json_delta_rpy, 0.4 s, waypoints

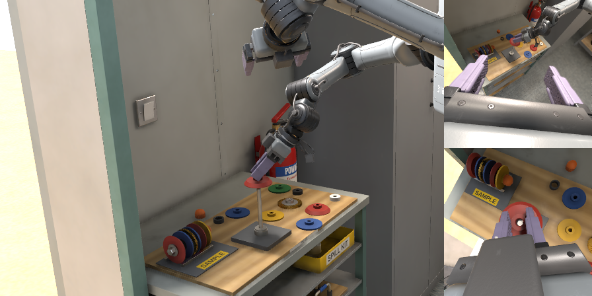R 513 -324 219, 66 -11 -75, -16 -99 0, 27. L 537 119 613, -3 -84 -54, -100 -2 9, 94. Base. Camera 773 1344 835, -9 -95 -30, -99 12 -7

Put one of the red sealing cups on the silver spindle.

{"right": {"position": {"x": -0.4, "y": 0.0, "z": -79.8}, "rotation": {"roll": 0.0, "pitch": -0.1, "yaw": 0.0}, "grip": 0.00}, "left": {"position": {"x": 0.0, "y": -0.2, "z": -0.1}}}
